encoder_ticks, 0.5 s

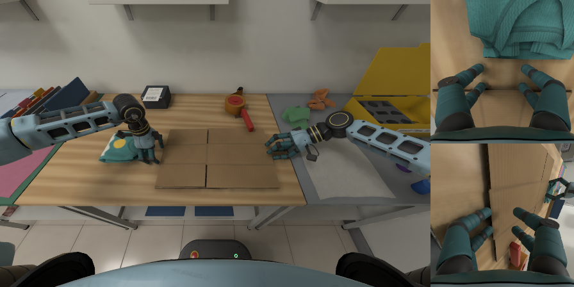R joints 76 72 -93 95 136 -61 -87, 459 -224 32, 1 77 -64, 0 64 77, 34, tips 19 -25 131, 19 25 131, -19 25 131, -19 -25 131. L joints 92 58 -102 108 -92 80 50, 457 243 17, 0 0 -100, 100 0 0, 60, tips 18 38 131, 19 -38 131, -19 -38 131, -19 38 131. Torso joints 623. Base. Head 0 52. Camera 129 0 496, 62 0 -78, 0 -100 0
2907,2866,994,3133,3599,1356,1058,34,19,-25,131,19,25,131,-19,25,131,-19,-25,131,3094,2706,892,3272,998,2960,2616,60,18,38,131,19,-38,131,-19,-38,131,-19,38,131,623,0,0,2048,2049,2635

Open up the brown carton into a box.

2907,2861,989,3138,3597,1366,1061,34,19,-25,131,19,26,131,-19,25,131,-19,-25,131,3096,2704,885,3271,997,2954,2616,60,18,38,131,19,-38,131,-19,-38,131,-19,38,131,625,0,0,2048,2049,2635
